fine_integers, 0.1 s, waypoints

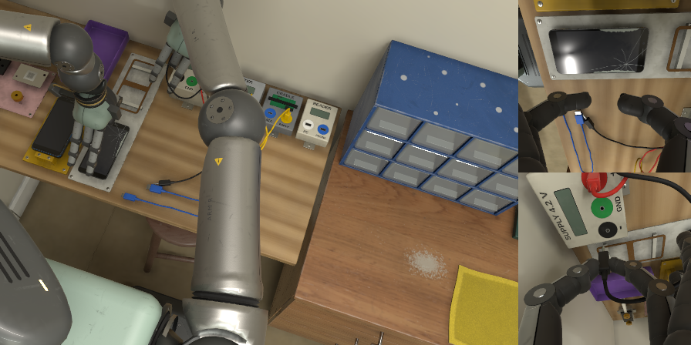R 689 66 140, 4 26 -96, -99 16 0, 5, tips 0 -13 143, 23 78 145, 0 10 146, -23 79 145. L 475 157 107, -1 0 -100, 99 -10 -1, 24, tips 0 22 129, 23 -99 132, 0 -20 131, -23 -102 129. Base. Camera 77 -232 1126, 38 4 -92, 31 -95 9
68889,6602,14011,-18980,22264,2622,497,0,-1275,14329,2303,7778,14539,0,992,14597,-2303,7865,14504,47524,15734,10735,-23238,-21013,70,2413,0,2157,12925,2303,-9904,13231,0,-2026,13055,-2303,-10242,12941,0,0,0

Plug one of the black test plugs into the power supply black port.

68946,6673,12714,-18687,22507,2582,0,0,1355,12840,2303,7787,14537,0,-3138,11605,-2303,7858,14510,47473,15791,10746,-23242,-21015,87,2420,0,2202,12842,2303,-10305,12862,0,-1998,13042,-2303,-10159,12999,2,-22,-1
